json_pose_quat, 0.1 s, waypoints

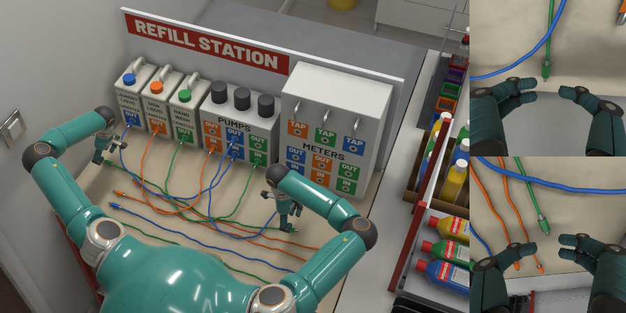R 496 -127 57, 6 -22 -97, 100 2 6, 29, tips 0 -24 129, 12 23 131, -12 23 130. L 493 577 59, 4 24 -97, -100 1 -4, 29, tips 0 24 129, 12 -23 130, -12 -23 131. Base. Camera -492 -436 1623, 57 29 -77, 42 -91 -3
{"right": {"position": [0.496, -0.127, 0.057], "rotation": [0.099, 0.699, 0.706, -0.055], "gripper": 0.029, "thumb": [0.000, -0.024, 0.129], "index": [0.012, 0.023, 0.131], "middle": [-0.012, 0.023, 0.130]}, "left": {"position": [0.493, 0.577, 0.059], "rotation": [0.099, -0.700, 0.704, 0.070], "gripper": 0.029, "thumb": [0.000, 0.024, 0.129], "index": [0.012, -0.023, 0.130], "middle": [-0.012, -0.023, 0.131]}, "base": [0.000, 0.000, 0.000]}

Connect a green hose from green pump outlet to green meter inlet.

{"right": {"position": [0.496, -0.128, 0.053], "rotation": [0.098, 0.699, 0.707, -0.056], "gripper": 0.030}, "left": {"position": [0.493, 0.577, 0.055], "rotation": [0.100, -0.699, 0.705, 0.071]}}
